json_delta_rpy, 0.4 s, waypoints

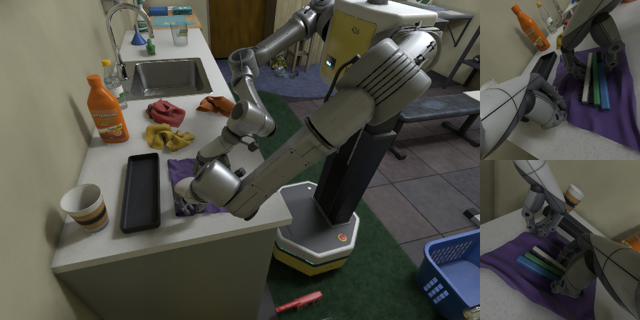R 638 202 934, 0 2 -100, 100 -2 0, 38, tips 14 23 134, 25 78 135, 6 78 135, -12 77 131. L 708 299 930, -2 -3 -100, -55 83 -2, 1, tips 17 -43 133, 25 -60 134, 6 -60 134, -11 -57 132. Base. Camera 727 755 1505, -23 -72 -66, -96 28 3

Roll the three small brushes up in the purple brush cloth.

{"right": {"position": {"x": 0.6, "y": 0.3, "z": -0.7}, "grip": 0.39, "thumb": {"thumb_x": 0.0, "thumb_y": -1.2, "thumb_z": 0.0}, "index": {"index_x": 0.1, "index_y": 1.2, "index_z": 0.1}, "middle": {"middle_x": 0.0, "middle_y": 1.1, "middle_z": 0.1}, "ring": {"ring_x": 0.0, "ring_y": 1.1, "ring_z": 0.1}}, "left": {"position": {"x": -0.7, "y": 0.2, "z": -3.1}, "rotation": {"roll": 0.1, "pitch": 0.1, "yaw": 0.0}, "grip": 0.06, "thumb": {"thumb_x": -0.9, "thumb_y": 3.2, "thumb_z": 0.9}, "index": {"index_x": 0.4, "index_y": -1.9, "index_z": 0.7}, "middle": {"middle_x": 0.0, "middle_y": -1.1, "middle_z": 0.7}, "ring": {"ring_x": 0.0, "ring_y": 0.1, "ring_z": 0.0}}, "base": {"forward": 0.1, "left": 0.0, "turn_left": 0.0}}
